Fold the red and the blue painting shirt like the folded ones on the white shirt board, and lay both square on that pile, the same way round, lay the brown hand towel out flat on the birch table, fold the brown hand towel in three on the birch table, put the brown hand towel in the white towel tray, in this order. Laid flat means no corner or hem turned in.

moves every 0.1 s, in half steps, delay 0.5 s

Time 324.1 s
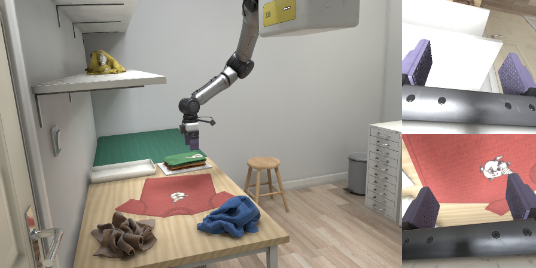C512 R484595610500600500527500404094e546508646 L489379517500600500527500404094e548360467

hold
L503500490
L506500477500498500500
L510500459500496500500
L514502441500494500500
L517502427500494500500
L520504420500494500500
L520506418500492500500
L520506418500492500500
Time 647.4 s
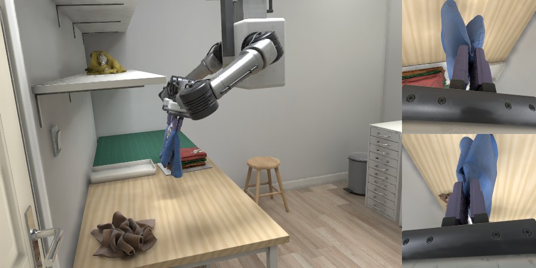C512 R461569618474596493593527526008e455545699 L470569586474596493407473475007e498530510

B500482500
L500500504 B500471500
B500461500
B500453500
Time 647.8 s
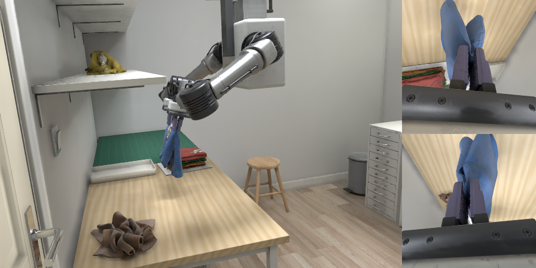C512 R461569618474596493593527526008e455545699 L470569586474596493407473475007e498530510

B499445500
B499440500
B500436501
B500434501
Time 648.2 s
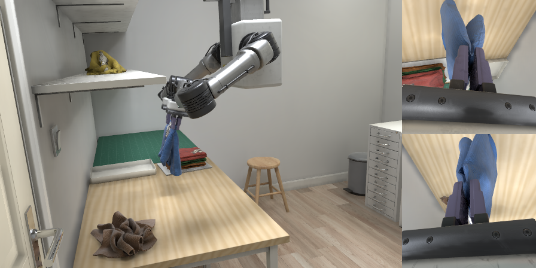C512 R459569627474596493593527526008e453545705 L467569595474596493407473475007e496530517

B499434500
B499436500
B500439500
B500444500
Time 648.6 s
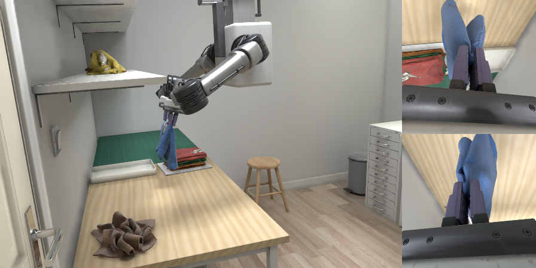C512 R452569651474596493593527526008e446545728 L461569619474596493407473475007e490530539

B499451500
B500459500
B500468500
B499478500
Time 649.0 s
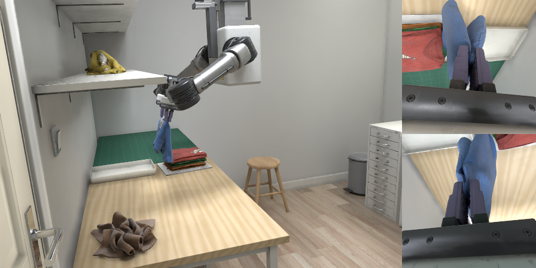C512 R444569679474596493593527526008e439545756 L453569647474596493407473474007e482530567

B500489500
hold
hold
hold
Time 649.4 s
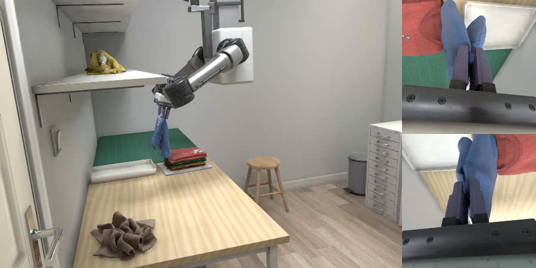C512 R439569699474596493593527526008e433545777 L447569667474596493407473474007e476530589

hold
hold
hold
hold
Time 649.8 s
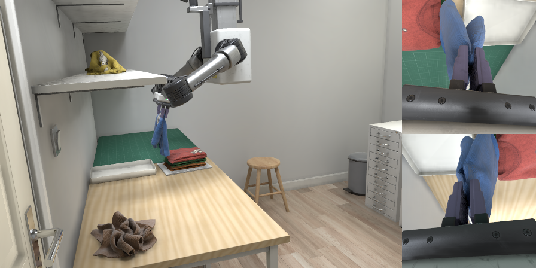C512 R437569703474596493593527526008e431545783 L446569671474596493407473474007e475530595

R500500498500496500500e494492501 L506500501500496500500
R502500496500492500500e490484503 L510502501500490500500
R502500496500490498500e488480503 L514502501500490498500
R502502498500488498500 L514502501500490498500
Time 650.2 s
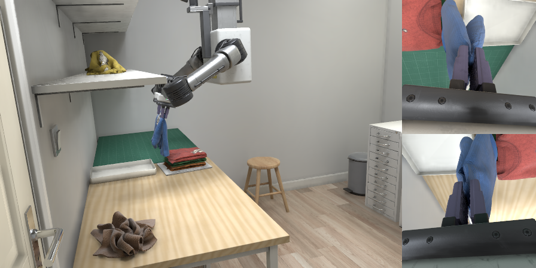C512 R438569703474596493593527526008e431545783 L446569671474596493407473474007e475530594

R500502498500488498500e494488503 L512500501500488500500
R502502498500490500500 L512500501500490500500
R500500498500494500500 L508500501500494500500
hold
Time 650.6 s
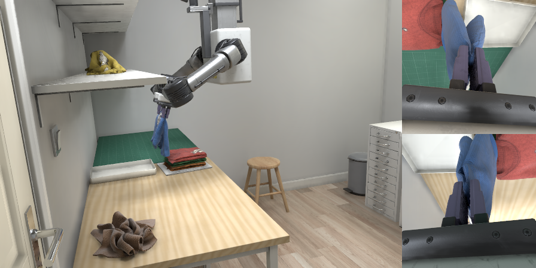C512 R438569702474596492592527529008e430543783 L448570671475596492408473470007e475531595

L500500500
R500500500
hold
hold
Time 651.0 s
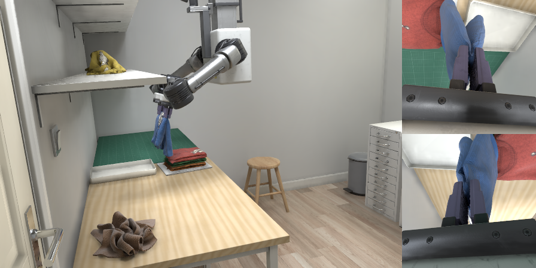C512 R438570702476596490589526537008e428540784 L451570671476596490411474464007e475533596

hold
hold
R504506502 L504508500
R508514505500502502500 L508516503500500502500
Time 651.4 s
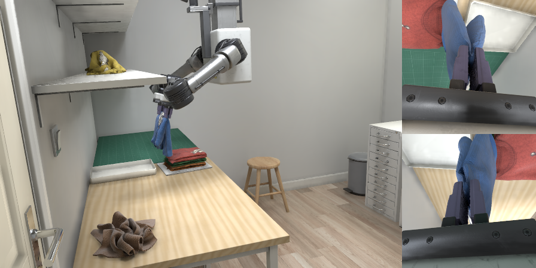C512 R438570702476597490589526537008e428540784 L451570672476596490411474463007e475533596

R513524507500502504500 L513524507500500504500
R519530510497500506500 L515530510499502506500
R523534510497500508500 L519532510497502506500
R525536512497500508500 L525534512497500506500
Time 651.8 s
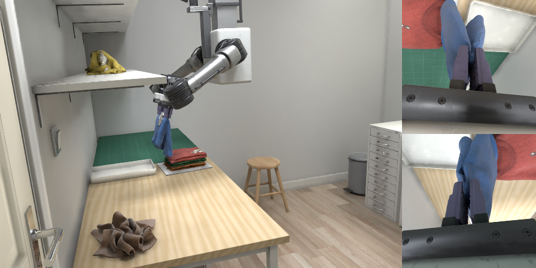C512 R438570702476597490589526537008e428540784 L451570671476596490411474463007e475533596

R527534513497500508500 L529534513497500508500
R531532513497500508500 L531532513497500508500
R533530513497500508500 L531530513497500508500
R533530513497500508500 L533530513497500508500
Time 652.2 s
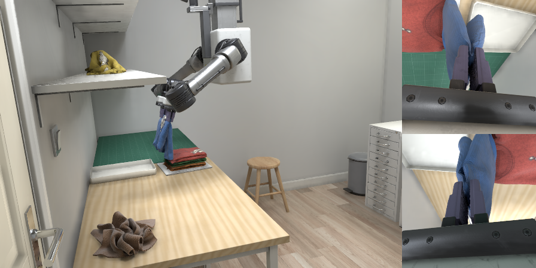C512 R442576703473596489589530536008e431543786 L454576673472596490411471464007e477536597

R533530515497500508500 L535530513495500508500
R533530515497500508500 L535530513495500508500
R533530513497500508500 L533530513497500508500
R533532513495500508500 L531532513497500508500
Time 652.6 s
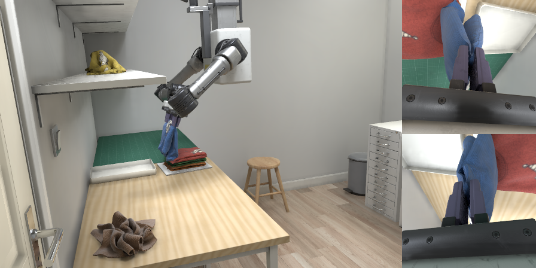C512 R448583706467593487587536535008e435548788 L460583676467594487413465465007e479542600

R533534513495500508500 L531532513497500508500
R531534513497500508500 L531532513497498510500e508524521
R529532511497500508500 L531534513497498510500
R529532511497500510500e520516506 L529534513495500508500
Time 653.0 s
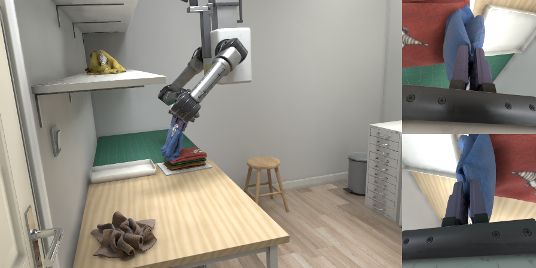C512 R455590709461591485584541534008e440553791 L468590679462591485415459466007e481549604

R529534513497500510500e520514506 L529534513495500508500
R529534513497500508500e523516506 L529534511497500510500
R529534513497500508500e525518508 L531532511497500508500
R531534511495500508500e525518507 L531532513497500508500
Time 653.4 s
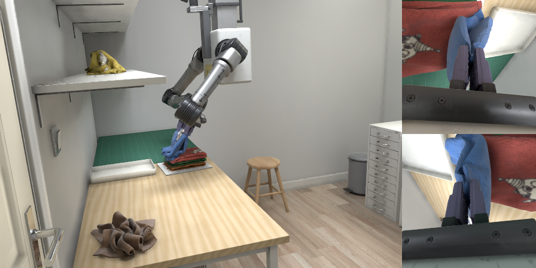C512 R462597712456588483582547533008e446558793 L475597682456588483418453467007e483555608

R531532513495500510500 L531532513497500510500
R531532513497500510500 L531532513495500510500
R531532513497500510500 L531532513495500508500
R531530513495500508500 L531530513497500508500
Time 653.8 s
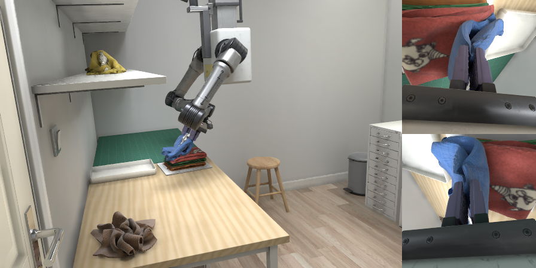C512 R469605715450585481578553532008e450561794 L481605684450584480422446468007e486560613

R529528513497500508500 L529528511497500508500e530526519
R527526511497500506500 L527524511497500506500e541528512
R521520508 L521520508e540524506
R513514507 L514514505500500502500e530516503
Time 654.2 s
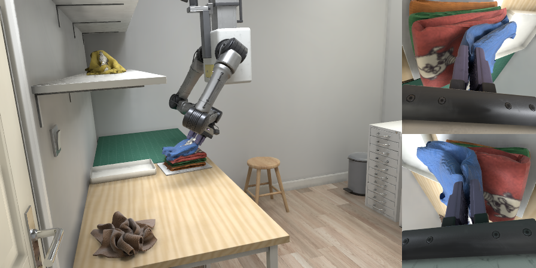C512 R476612717444580478574560530008e456565796 L488612687445580478425441470007e490566618

R506506505 L506506503
hold
R500500500 L500500500
hold
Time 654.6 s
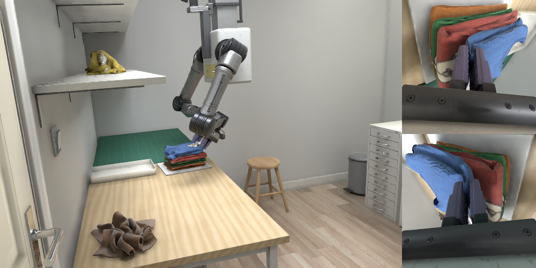C512 R482618720441577476571564528008e462569796 L494618690441577476428437471007e497572623

hold
hold
hold
hold
hold
